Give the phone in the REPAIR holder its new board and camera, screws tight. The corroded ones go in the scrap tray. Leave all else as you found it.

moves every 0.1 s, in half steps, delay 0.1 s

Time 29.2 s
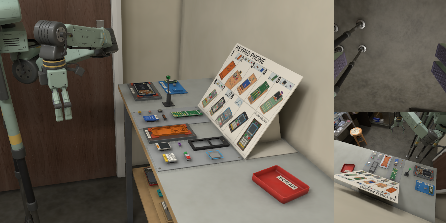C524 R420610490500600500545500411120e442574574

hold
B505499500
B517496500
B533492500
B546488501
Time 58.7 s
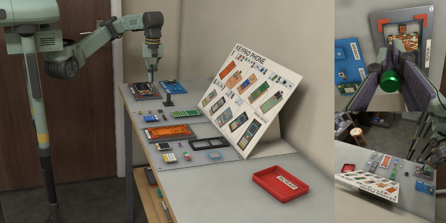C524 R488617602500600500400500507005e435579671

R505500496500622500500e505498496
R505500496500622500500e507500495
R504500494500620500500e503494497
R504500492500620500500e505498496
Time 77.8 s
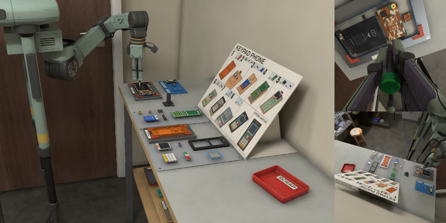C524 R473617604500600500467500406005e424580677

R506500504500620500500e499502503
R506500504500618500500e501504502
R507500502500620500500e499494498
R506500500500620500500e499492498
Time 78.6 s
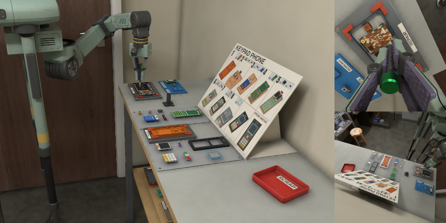C524 R476617605500600500421500561005e425579676

R504500494500618500500e509502497
R502500493500616500500e508500497
R500500494500598500500e506500498
R501502496500568500500e497488497
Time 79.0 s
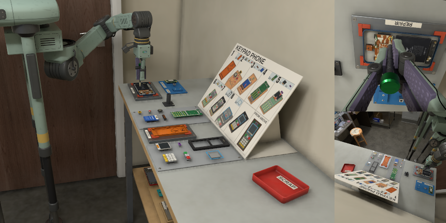C524 R476617604500600500483500599005e426579675

R501502497500538500500e493486498
R500502500
hold
hold
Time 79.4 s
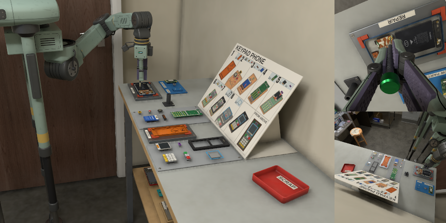C524 R476618603500600500507500600005e426577675

hold
R500502500
R500504500500496500500
R500506500500476500500
R499506503500450500500
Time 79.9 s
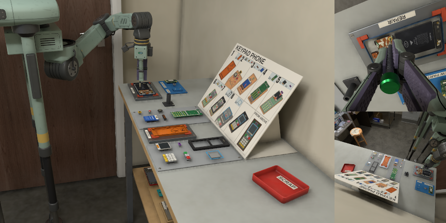C524 R476618604500600500500500600005e425576675

R498506505500416500500
R498506507500392500500e472472499
R496506508500382500500e482488502
R496506506500380500500e484492503
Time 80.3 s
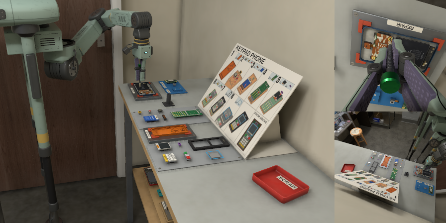C524 R476618605500600500434500575005e420571675

R493506505500378500500e489498504
R492506503500380500500e496510506
R492506503500378500500e497506503
R494506500501378502500e493492498
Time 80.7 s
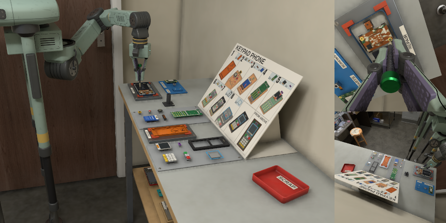C524 R474618605500600500400500497005e418571675

R493506498501378502500e496496499
R493506498501378502500e497498499
R494506496501378502500e500500500
R494506494501376502500e499494498
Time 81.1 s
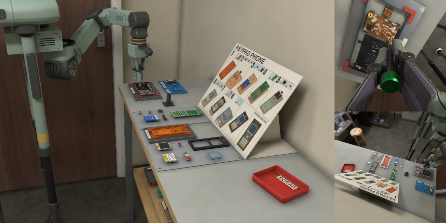C524 R473618605500600500440500420005e417569675

R495506493501380502500e501496497
R497506492501380502500e508504499
R499506492500376500500e513510500
R502506493500380500500e513510500
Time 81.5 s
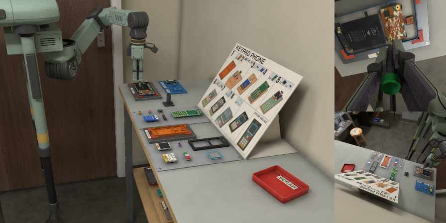C524 R472618603500600500525500403005e418569675

R504506494500380500500e513508500
R506506494501378502500e513506500
R507506495501378502500e508502499
R506506498500380500500e508506499
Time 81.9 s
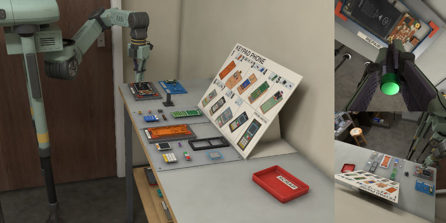C524 R474618602500600500591500458005e421570674

R506506498500404500500e500498500
R504504501500432500500
R500500500500486500500
R497496499500536500500
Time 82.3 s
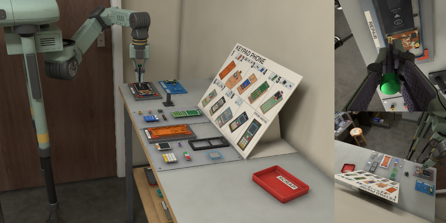C524 R474618602500600500600500502005e420568673

R496494499500578500500
R492496503500606500500
R493500505500616500500e525552510
R494502506500622500500e513532506
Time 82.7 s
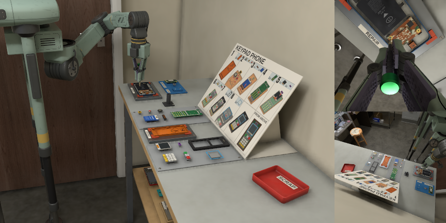C524 R473617602500600500577500436005e425578676

R496500508500618500500e497506503
R496500508500620500500e490494501
R499500509500622500500e494502502
R501500508500618500500e499508503
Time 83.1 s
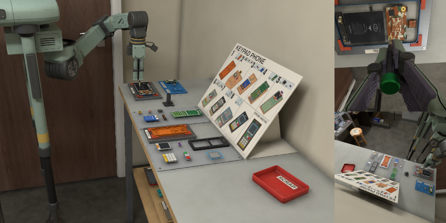C524 R472617604500600500500500400005e424579677

R505500507500622500500e499504503
R505500507500622500500e494496502
R505500507500620500500e498500501
R506500504500620500500e499502503
